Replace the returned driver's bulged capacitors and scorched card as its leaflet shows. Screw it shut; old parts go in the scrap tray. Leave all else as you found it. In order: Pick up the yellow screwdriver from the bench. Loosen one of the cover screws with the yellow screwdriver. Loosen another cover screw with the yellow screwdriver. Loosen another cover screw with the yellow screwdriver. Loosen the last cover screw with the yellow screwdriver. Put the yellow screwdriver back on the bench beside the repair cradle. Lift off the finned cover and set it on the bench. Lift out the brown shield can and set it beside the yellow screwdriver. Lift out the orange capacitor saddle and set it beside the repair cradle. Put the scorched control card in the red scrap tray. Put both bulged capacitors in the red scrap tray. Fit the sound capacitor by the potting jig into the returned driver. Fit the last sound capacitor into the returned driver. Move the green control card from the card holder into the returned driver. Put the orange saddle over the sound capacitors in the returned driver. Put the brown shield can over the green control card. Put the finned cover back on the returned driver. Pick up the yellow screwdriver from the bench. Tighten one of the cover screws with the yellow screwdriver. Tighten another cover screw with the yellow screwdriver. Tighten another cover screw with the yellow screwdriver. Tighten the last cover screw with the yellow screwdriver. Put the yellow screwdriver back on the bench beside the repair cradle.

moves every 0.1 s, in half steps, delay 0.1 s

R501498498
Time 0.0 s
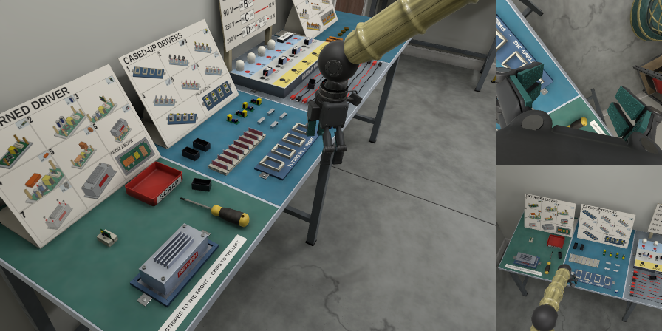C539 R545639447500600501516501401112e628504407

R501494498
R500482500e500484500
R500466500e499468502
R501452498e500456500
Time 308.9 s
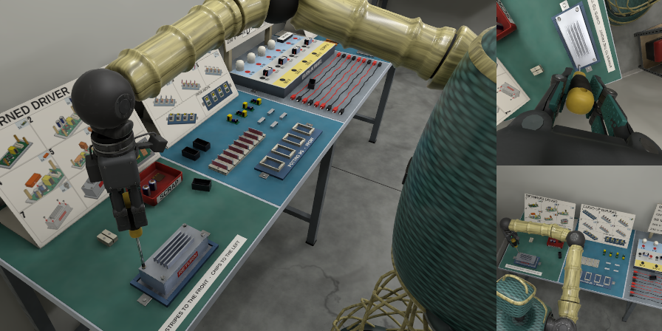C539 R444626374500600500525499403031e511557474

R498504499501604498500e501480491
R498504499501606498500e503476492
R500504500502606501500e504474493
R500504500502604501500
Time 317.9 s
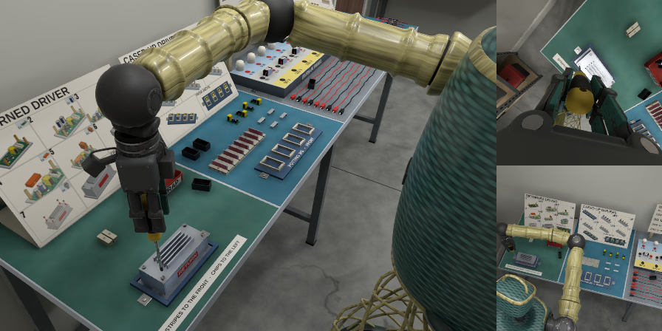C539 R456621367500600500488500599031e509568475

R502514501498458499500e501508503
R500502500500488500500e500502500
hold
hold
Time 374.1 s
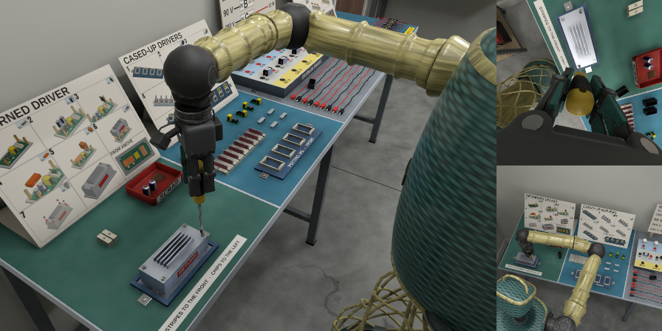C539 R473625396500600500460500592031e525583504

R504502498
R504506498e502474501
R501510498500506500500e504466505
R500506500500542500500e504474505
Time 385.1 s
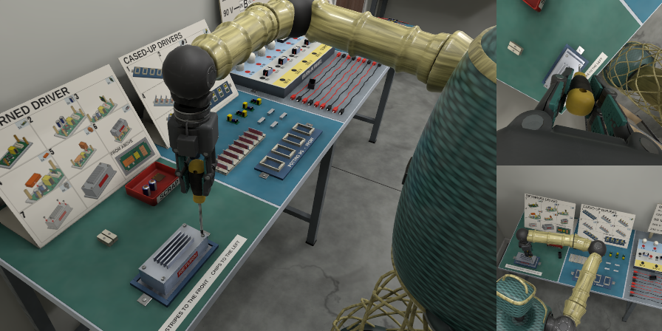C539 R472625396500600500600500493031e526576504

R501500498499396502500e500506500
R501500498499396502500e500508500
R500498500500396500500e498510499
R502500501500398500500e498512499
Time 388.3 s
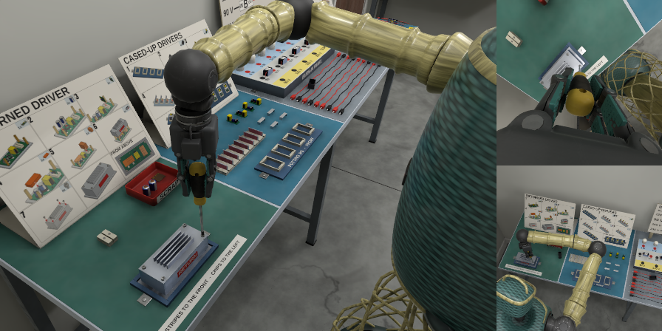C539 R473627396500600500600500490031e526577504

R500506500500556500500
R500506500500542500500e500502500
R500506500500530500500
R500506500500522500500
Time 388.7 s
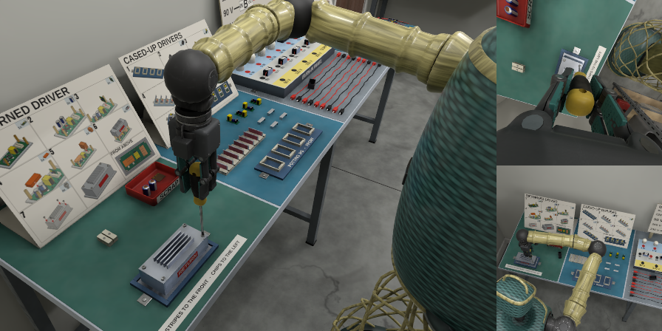C539 R473627396500600500589500454031e526576504

R500506500498522499500
R500500500500500500500
hold
hold
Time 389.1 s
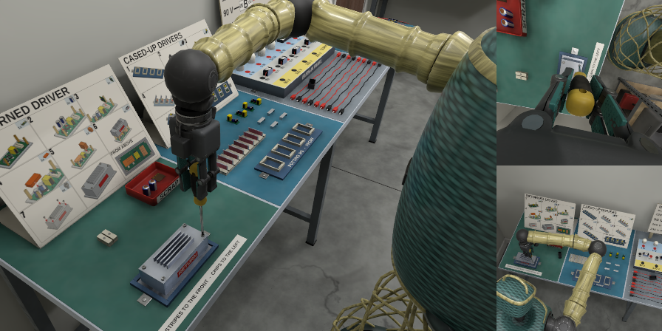C539 R473627396500600500584500445031e526575504

hold
hold
R498500499500502500500e498508499
R498498499500504500500
R498496499500498500500
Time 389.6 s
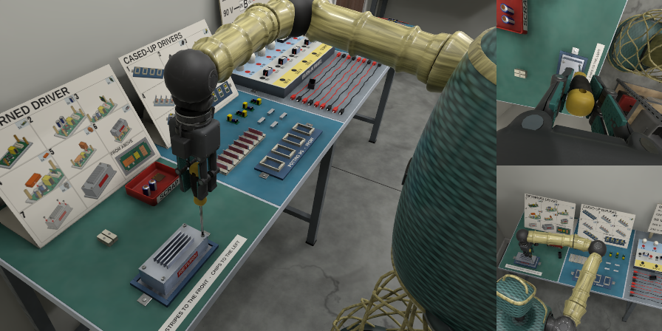C539 R473627396500600500584500446031e526576504

R500492500500494500500
R500490500502504501500
R500490500502516501500
R500490500500508500500
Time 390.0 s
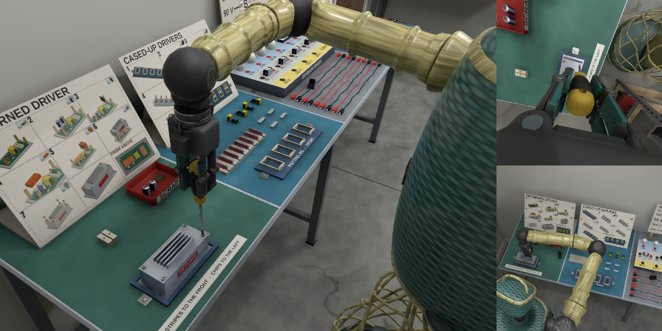C539 R472626396500600500584500446031e526575504

R501486498500488500500e500500500
R501482498500450500500e498506499
R501480498500416500500e498504499
R497484501500400500500e500500500
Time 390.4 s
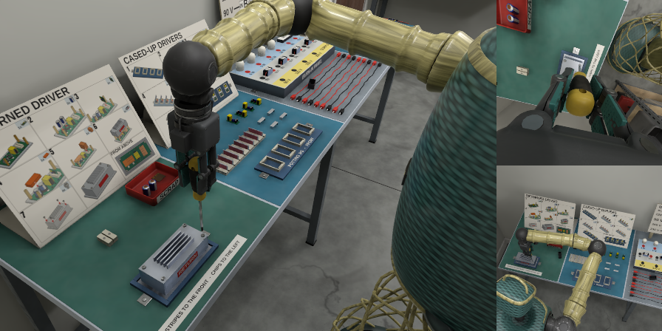C539 R472623396500600500590501456031e526574504

R492494505500400500500e500506500
R485498509500402500500e498514499
R477500514500402500500e498514499
R473500516500404500500e500506500
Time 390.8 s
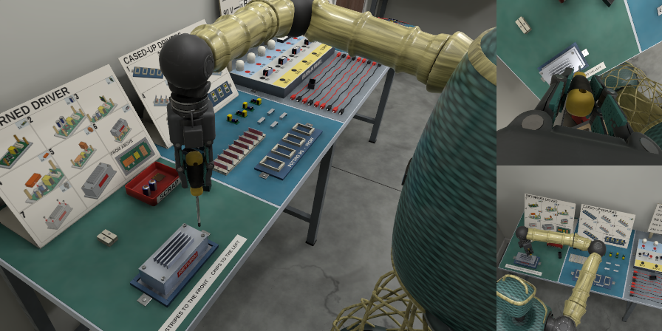C539 R471621397500600500596500528031e526576504

R472500518500404500500e500506500
R472498518500406500500e498510499
R476500516501402503500e500508500
R481500512501400503500e500504500
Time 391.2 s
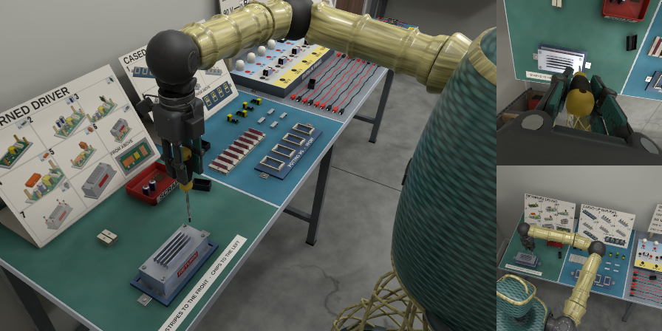C539 R465621401501600500554500584031e525578504

R490506508500400500500e502508504
R497516505500398500500e502514504
R501526503500408500500e502522504
R499514502500446500500e500516504
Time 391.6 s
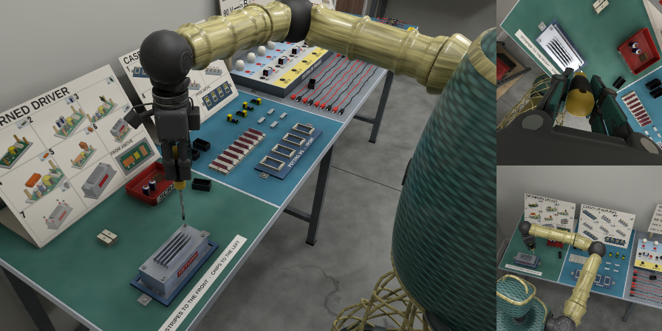C539 R462623403500600500482500598031e526580504

Re497504501
R501500498
hold
hold
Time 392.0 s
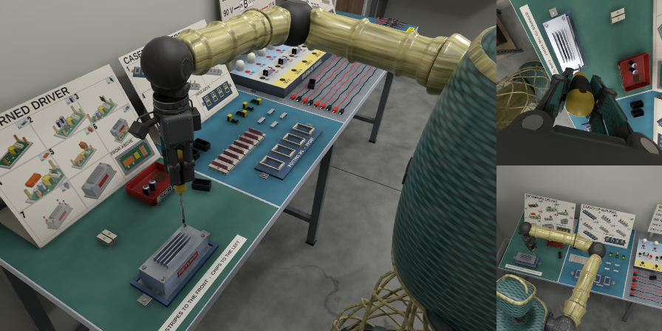C539 R462624403500600500459500591031e526582504

R500502500
R501504498
R501508498
R500510500500506500500
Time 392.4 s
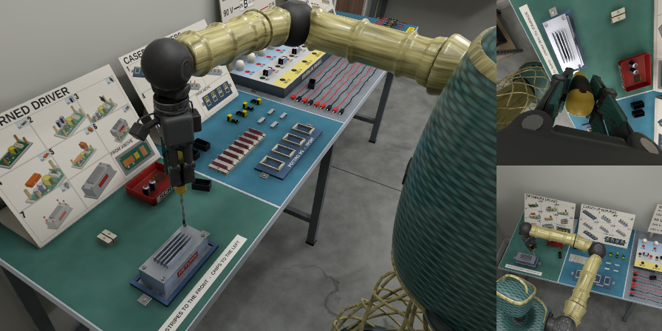C539 R462625403500600500460500591031e526582505

R498506499500542500500e500502500
R498504499500582500500e500500500
R498504496500602500500e500498500
R497504498500606500500e500498500
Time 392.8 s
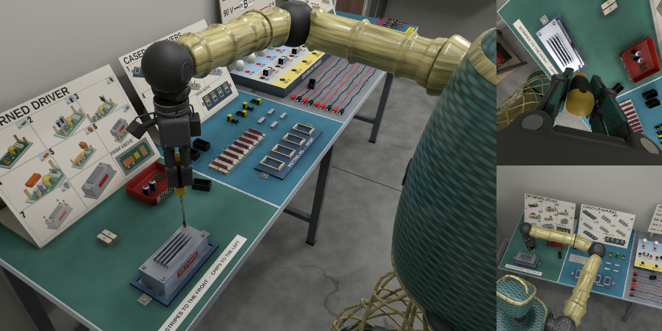C539 R462626403500600500489500599031e526582504

R497504498500604500500e498504499
R497504498500604500500e500502500
R498504499500606500500e500500500
R498504499500606500500e500502500
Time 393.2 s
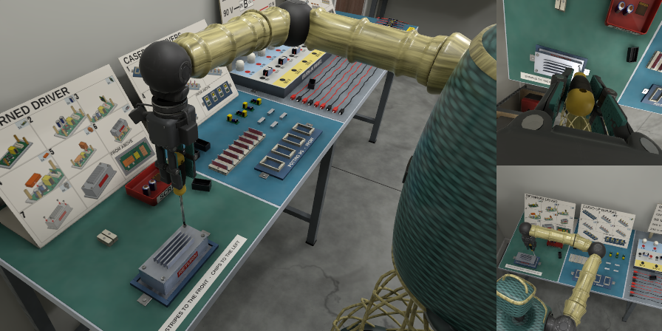C539 R461626402500600501561499579031e525581504

R497504501499606502500e500500500
R497504501499604502500
R498504499499604502500e504494505
R500504500499602502500e504502505
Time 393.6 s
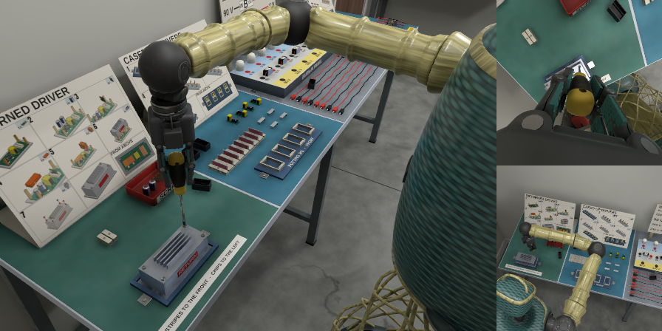C539 R461626403500600501599500513031e525580504

R499504502500604500500e500504500
R499504502500604500500e500500500
R499504502500606500500e502494501
R500504500500604500500e502494501
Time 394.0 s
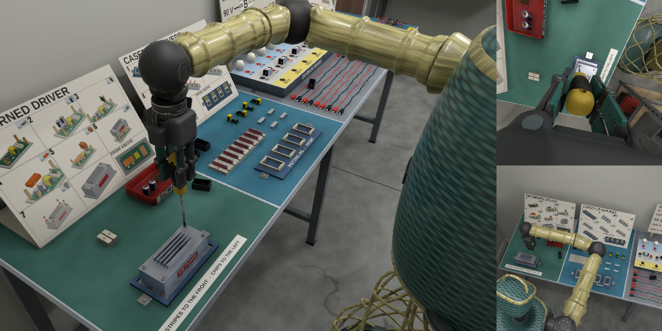C539 R461626403500600500580500440031e526580504

R499504502500604500500e500500500
R500504500500604500500e500496500
R500504500500606500500e500496500
R502504501500606500500e502494501
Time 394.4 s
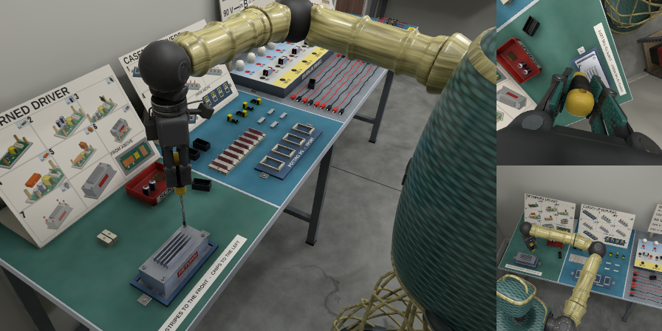C539 R461626403500600500516500401031e526578505

R500504500500604500500e502494501
R500504500500604500500e500500500
R500504500500606500500e500496500
R501504498500604500500e500496500
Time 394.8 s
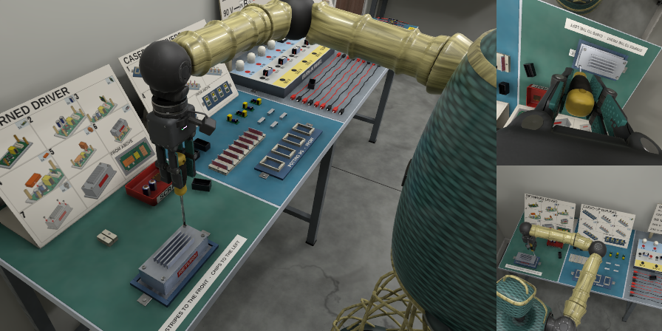C539 R461626403500600500442501419031e526577505

R501504498499602502500e502494501
R500498500499572502500
R498490499
R498488499499476502500e500500500
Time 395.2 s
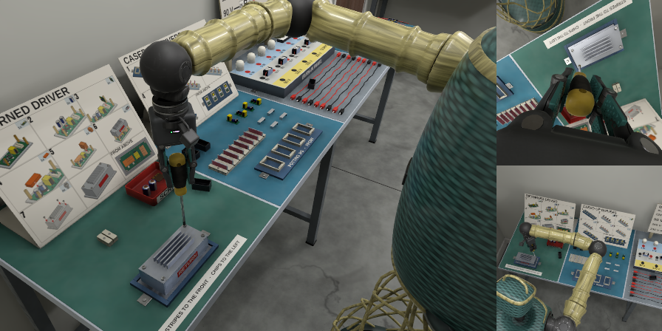C539 R462626403500600500404500474031e526575505

R500492500502430501500e498508499
R499498502502404501500e498510499
R498498499500396500500e498510499
R500498500500396500500e500504500
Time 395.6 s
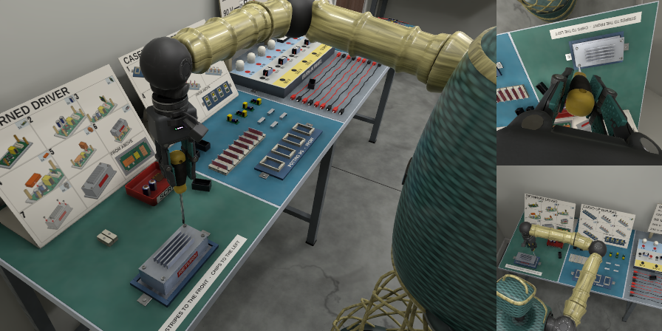C539 R461625403500600501422500437031e526576505

R500500500500396500500e500504500
R500500500500396500500e500506500
R498498499500396500500e498510499
R499500497500396500500e498508499
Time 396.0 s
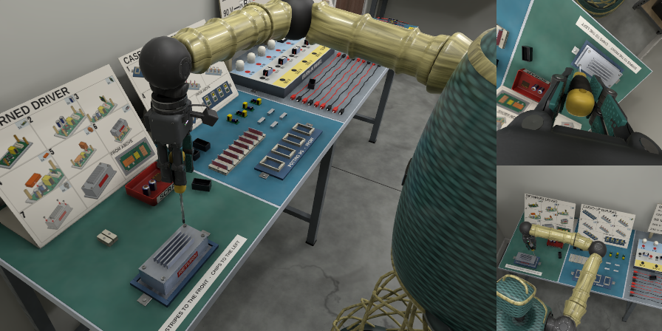C539 R461625403500600500488500401031e526577505

R501500498500396500500e500502500
R501500498502396501500e500504500
R500498500500398500500e498508499
R499498497500398500500e498508499
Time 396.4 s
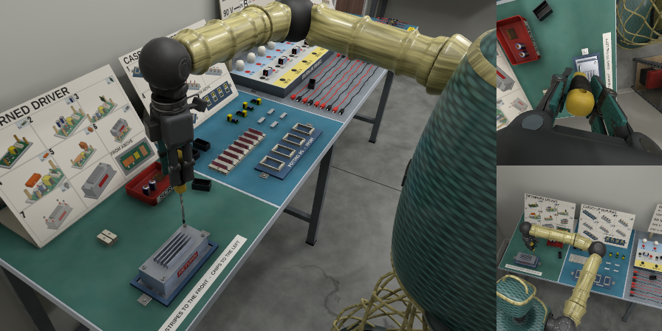C539 R461625403500600500561500421031e526579504

R499500497500396500500e500504500
R501500498502394501500e500502500
R500498500500396500500e500502500
R501498498500398500500e498508499
